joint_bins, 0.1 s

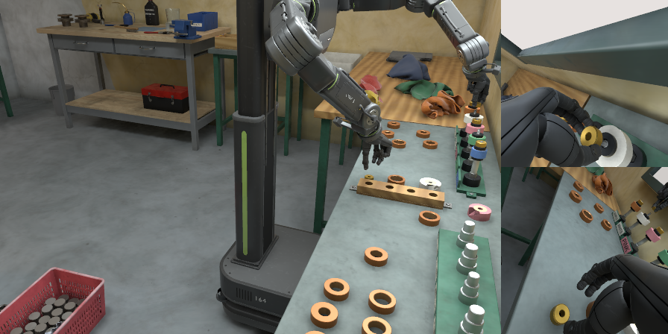R joints 77 73 -125 122 63 -17 -9, 339 -220 55, 0 0 -100, 43 90 0, 39, tips 12 13 105, 20 65 106, 5 65 105, -8 34 55, -18 32 50. L joints 99 11 -130 72 79 -78 129, 610 146 164, 0 0 -100, -43 -90 0, 19, tips 13 -24 104, 20 -55 105, 5 -55 105, -8 -35 47, -18 -35 43. Torso joints 779. Base. Camera 442 -1351 563, -35 83 -43, 92 39 0

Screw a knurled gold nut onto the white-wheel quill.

128 128 128 128 128 128 128 124 128 128 128 128 128 128 128 128 128 128 128 128 128 128 128 127 128 128 127 128 129 128 13 128 128 128 128 128 128 128 128 128 128 128 128 128 128 128 128 128 128 128
